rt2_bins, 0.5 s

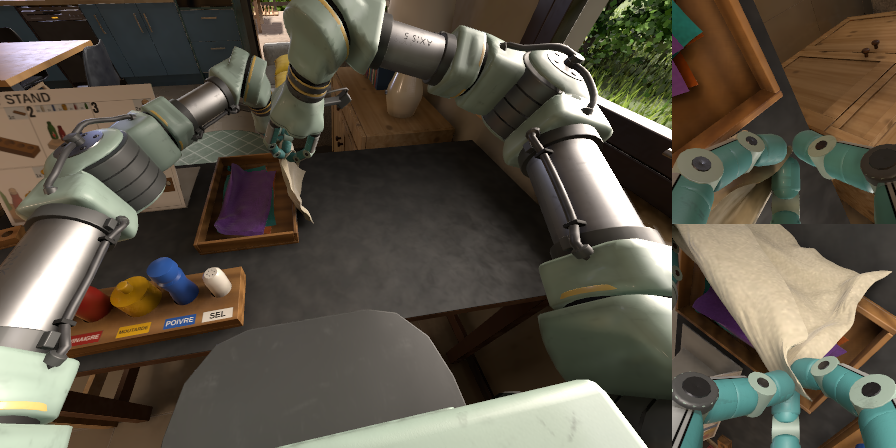R 548 9 209, 36 31 -88, -93 12 -34, 0, tips 0 -1 139, 9 8 148, -7 6 147. L 765 20 124, 55 -18 -81, 83 11 54, 5, tips 0 15 147, 8 -3 146, -8 -3 146. Base. Head -10 48. Camera 105 -14 477, 65 -12 -75, -17 -98 0

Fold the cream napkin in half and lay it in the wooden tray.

0 128 154 119 135 128 128 255 128 128 128 128 128 128 128 128 128 128 155 118 132 130 128 255 128 128 128 128 128 128 128 128 128 128 128 128 128 128
